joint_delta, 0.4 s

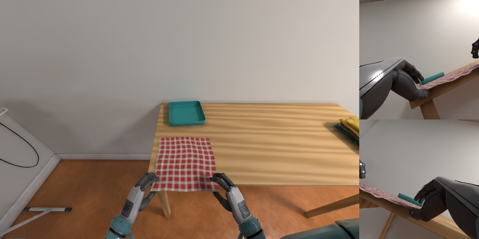R joints 48 51 -120 116 -87 -82 140, 362 -129 20, 72 50 -48, 56 0 83, 26, tips 16 25 124, 21 63 125, 5 67 125. L joints 31 49 -98 116 -91 -70 134, 363 93 20, 71 -51 -49, -56 1 -83, 27, tips 15 -24 125, 21 -65 126, 4 -67 125. Torso joints 251. Base. Head 0 43. Camera 174 0 530, 73 0 -68, 0 -100 0

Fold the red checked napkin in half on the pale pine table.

R495498499496496496501487t499507500i500493500m499492500 L496498499495495497503483t500491500i501512499m500508500
